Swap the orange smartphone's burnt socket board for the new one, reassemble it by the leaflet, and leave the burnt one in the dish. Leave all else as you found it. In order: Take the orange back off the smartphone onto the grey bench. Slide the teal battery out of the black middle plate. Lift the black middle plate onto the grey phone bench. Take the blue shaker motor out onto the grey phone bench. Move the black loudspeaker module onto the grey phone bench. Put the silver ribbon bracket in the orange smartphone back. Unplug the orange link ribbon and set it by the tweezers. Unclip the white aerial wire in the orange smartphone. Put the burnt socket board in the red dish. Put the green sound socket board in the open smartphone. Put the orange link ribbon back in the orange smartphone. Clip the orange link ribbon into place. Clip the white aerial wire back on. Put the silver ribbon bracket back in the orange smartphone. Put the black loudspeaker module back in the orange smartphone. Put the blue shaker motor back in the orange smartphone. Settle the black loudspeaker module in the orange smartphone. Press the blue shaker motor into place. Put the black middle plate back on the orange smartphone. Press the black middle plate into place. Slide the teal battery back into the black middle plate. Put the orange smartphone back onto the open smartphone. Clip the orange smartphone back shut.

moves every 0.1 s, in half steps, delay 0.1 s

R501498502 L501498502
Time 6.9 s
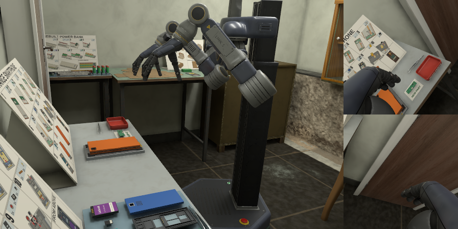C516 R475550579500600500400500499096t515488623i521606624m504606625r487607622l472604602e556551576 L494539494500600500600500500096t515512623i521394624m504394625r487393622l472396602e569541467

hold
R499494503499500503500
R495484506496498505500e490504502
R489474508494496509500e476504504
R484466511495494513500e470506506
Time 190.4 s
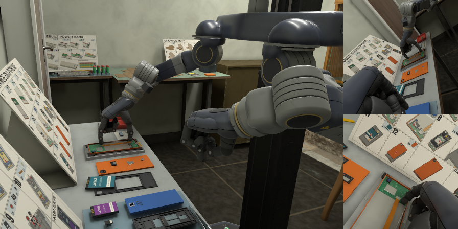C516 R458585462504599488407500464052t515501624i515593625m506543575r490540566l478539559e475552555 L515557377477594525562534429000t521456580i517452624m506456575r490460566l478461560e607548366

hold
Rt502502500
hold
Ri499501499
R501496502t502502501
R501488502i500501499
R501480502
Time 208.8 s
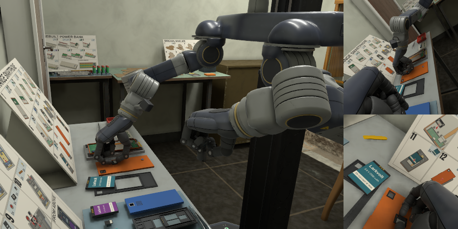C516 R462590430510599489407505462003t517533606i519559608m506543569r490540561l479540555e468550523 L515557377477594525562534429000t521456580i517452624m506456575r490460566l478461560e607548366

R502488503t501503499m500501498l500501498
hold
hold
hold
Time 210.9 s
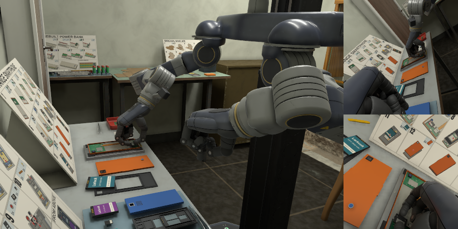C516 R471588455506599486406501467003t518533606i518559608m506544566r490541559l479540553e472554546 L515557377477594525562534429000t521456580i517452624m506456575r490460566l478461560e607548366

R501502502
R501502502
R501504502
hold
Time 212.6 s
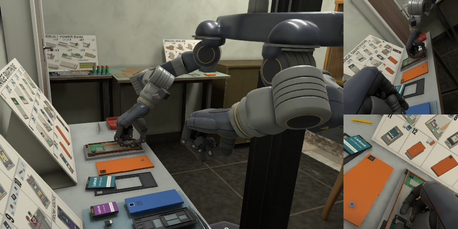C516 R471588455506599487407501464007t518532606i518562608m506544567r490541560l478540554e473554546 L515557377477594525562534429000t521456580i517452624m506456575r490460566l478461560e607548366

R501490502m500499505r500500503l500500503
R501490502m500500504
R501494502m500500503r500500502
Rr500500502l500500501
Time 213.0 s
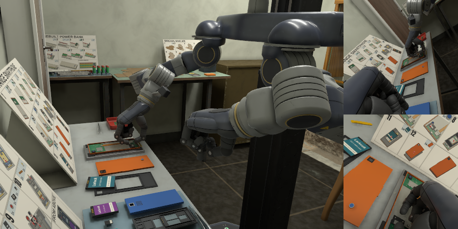C516 R471587455506599487407501464006t518532606i518562608m506543572r490541563l478540557e472553546 L515557377477594525562534429000t521456580i517452624m506456575r490460566l478461560e607548366

hold
Rr500500502l500500501
R503496498500496500500i500498499l501499502
R508488490500490500500t500503499i500496498m500500498r500500499l501499500
R509486484500476500500t499500500i500499500m500500501r500499500l501499501
R507492483498452501500t500503499i500498499m500500499r500500498l500500499e500478524
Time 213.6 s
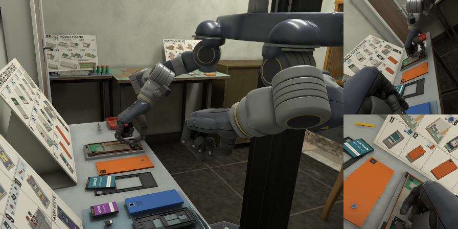C516 R472585454507599487408501461004t518533606i518561607m506543573r490541566l479539559e472552545 L515557377477594525562534429000t521456580i517452624m506456575r490460566l478461560e607548366

R507496483498436501500t500501501i500500501m500500502r500500501l500500501e502472538
R511496480498432501500t500501500i500498500m500501500r499500500l500500499e501474529
R513498476500432500500t500501499i500497499m500500498r500500498l500500498e495476513
R512500475500432500500t500500499i500499500m500501500r500500501l500500501e491476501
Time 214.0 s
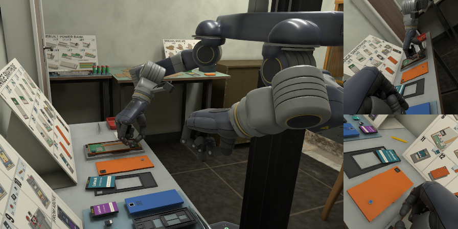C516 R474584450511599491433501426002t518535606i518560608m507543574r490540565l479539559e471547551 L515557377477594525562534429000t521456580i517452624m506456575r490460566l478461560e607548366

R512498472497432499500t500499500i500501500m500500501r500500501e489480491
R513498474497432499500t500499501l500500502
R513500474498432501500
R513500476498432501500
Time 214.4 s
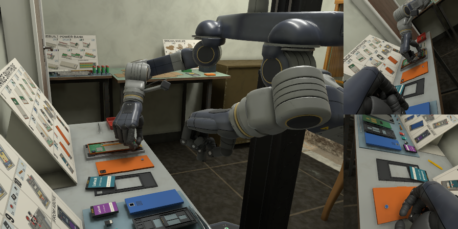C516 R476584444514599497472501404002t518535605i518559607m507544573r490540566l479539560e469543548 L515557377477594525562534429000t521456580i517452624m506456575r490460566l478461560e607548366

R512502479498434501500
R514506481498438501500
R511510485500454500500
R508518490500478500500e497504475
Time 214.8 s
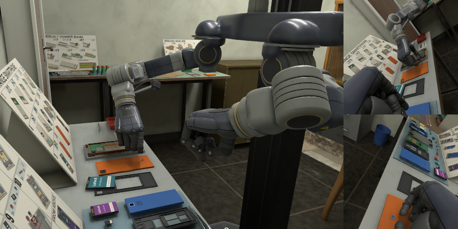C516 R479585439514599503522500402002t518535606i518560607m507543574r490540566l478539560e466544538 L515557377477594525562534429000t521456580i517452624m506456575r490460566l478461560e607548366

R505518494
hold
hold
hold
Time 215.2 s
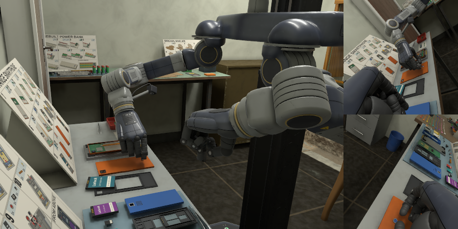C516 R480588436513599505537500407002t518535606i518560607m507543574r490540566l478539560e466544534 L515557377477594525562534429000t521456580i517452624m506456575r490460566l478461560e607548366

R502506503
R502512503500502500500
R501512502
R501508502
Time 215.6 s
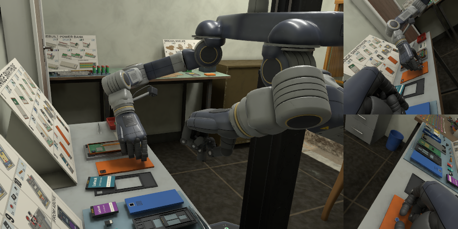C516 R480590437513599505536500407002t518535606i518560607m507543574r490540566l478539560e466545534 L515557377477594525562534429000t521456580i517452624m506456575r490460566l478461560e607548366

R504506502
R502506503
hold
hold
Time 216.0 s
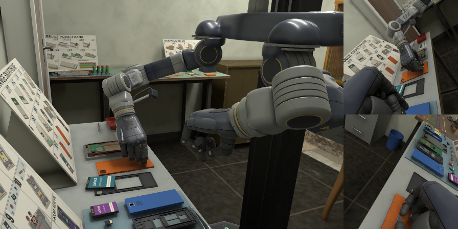C516 R481591437513599505536500407002t518535606i518560607m507543574r490540566l478539560e467546534 L515557377477594525562534429000t521456580i517452624m506456575r490460566l478461560e607548366

hold
Rt500505500i500496500
R501498502
Ri501495500
Ri501495500
Rt500498499i500499499
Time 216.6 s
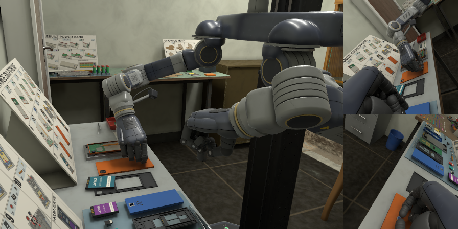C516 R480591437513599505536500407000t518538606i519556608m507543574r490540566l478539560e467546534 L515557377477594525562534429000t521456580i517452624m506456575r490460566l478461560e607548366

Rt500500498i500498498m500500498r500500498l501500498
R501500502m500500497r500500497
Rt500503498i500497499m500500497l501500497
R501498502m500500497r500500497
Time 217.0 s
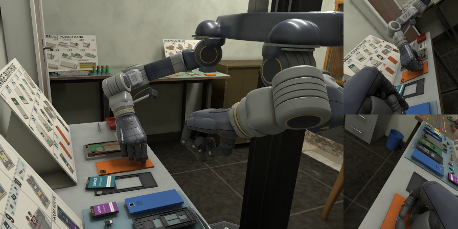C516 R480591437513599505536500407000t517537606i519555607m507544572r490540564l479539558e467546534 L515557377477594525562534429000t521456580i517452624m506456575r490460566l478461560e607548366

R501494502m500500497r500500497l500500498
R501488502t501503499m500500497l500500498
R501486502m500500497r500501498l500501498
R502488503r500501498
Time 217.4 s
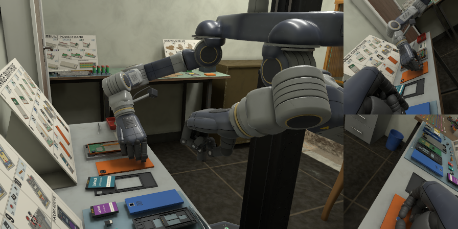C516 R480590436513599505536500407000t517537606i519555608m507544569r490540561l479539556e466546534 L515557377477594525562534429000t521456580i517452624m506456575r490460566l478461560e607548366

hold
hold
hold
R499486506
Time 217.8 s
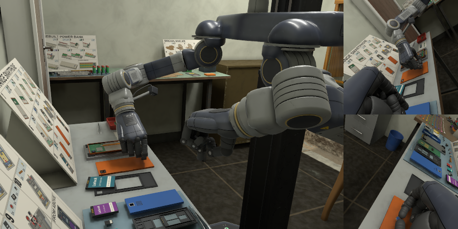C516 R480589437513599505536500407000t518537606i519555608m507544567r490541560l479540554e466545534 L515557377477594525562534429000t521456580i517452624m506456575r490460566l478461560e607548366

R498474511
R492472530e499486527
R482480551e505490545
R477490569e513500557
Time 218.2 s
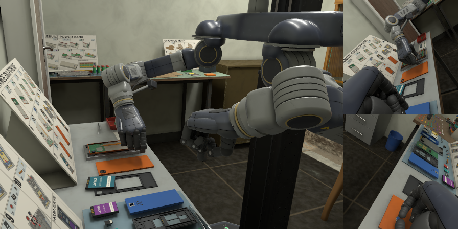C516 R479585439513599505536500407000t518537606i519555608m507544567r490541560l479540554e466543537 L515557377477594525562534429000t521456580i517452624m506456575r490460566l478461560e607548366

R474500574e519506562
R481510560
R489516540
R495518521
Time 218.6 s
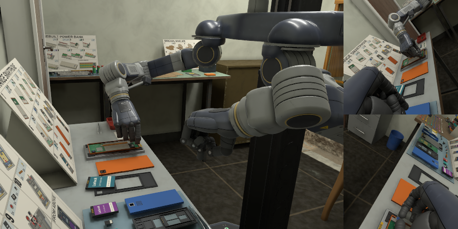C516 R474585455513599505536500407000t518537606i519555608m507544567r490541560l479540554e470544550 L515557378477594525562534429000t521456580i517452624m506456575r490460566l478461560e607548366

R497516507
R501510502
hold
hold
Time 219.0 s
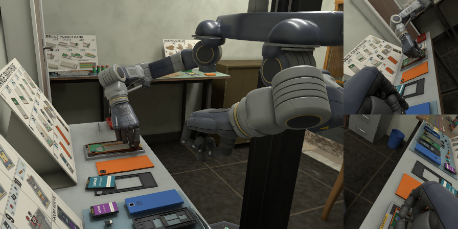C516 R473588456513599505536500407000t518537606i519555608m507544567r490541560l479540554e471547551 L515557377477594525562534429000t521456580i517452624m506456575r490460566l478461560e607548366

hold
R501500502
hold
R501502502
hold
R501502502
R501502502
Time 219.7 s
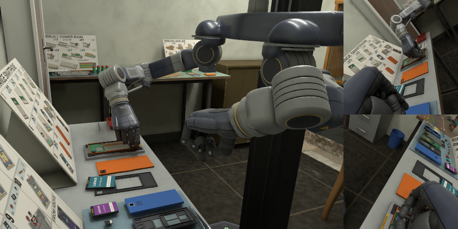C516 R473589456513599505536500407000t518537606i519555608m507544567r490541560l479540554e471547551 L515557377477594525562534429000t521456580i517452624m506456575r490460566l478461560e607548366

hold
hold
Rt500501500i500498499
Rt499500500i500499500
Rt500498500i500502500
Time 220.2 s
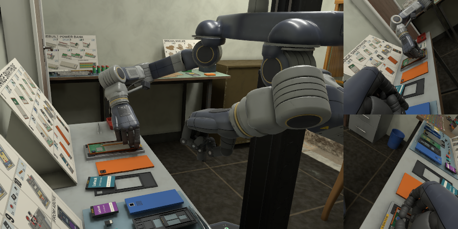C516 R473589456513599505536500407000t518537606i519555608m507544567r490541560l479540554e471547551 L515557377477594525562534429000t521456580i517452624m506456575r490460566l478461560e607548366

hold
hold
hold
Rt500498500i499501500
